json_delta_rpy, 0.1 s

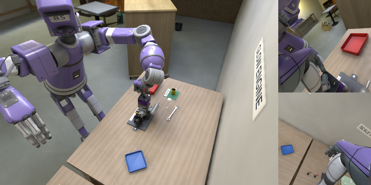R 447 -381 385, 0 0 -100, 100 0 0, 96, tips 15 -12 123, 21 106 124, 4 106 125, -13 107 122. L 468 121 156, 0 0 -100, 96 -28 0, 0, tips 18 -35 105, 19 -56 107, 6 -43 73, -10 -40 65. Base. Camera 876 -425 796, -46 58 -68, 79 61 -1

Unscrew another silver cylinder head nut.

{"left": {"position": {"x": 1.2, "y": -0.7, "z": 0.0}, "rotation": {"roll": -0.2, "pitch": 0.2, "yaw": 11.9}, "thumb": {"thumb_x": -0.4, "thumb_y": -1.4, "thumb_z": -0.2}, "index": {"index_x": 1.2, "index_y": 1.1, "index_z": -0.3}, "middle": {"middle_x": 0.0, "middle_y": -0.1, "middle_z": -1.2}}}
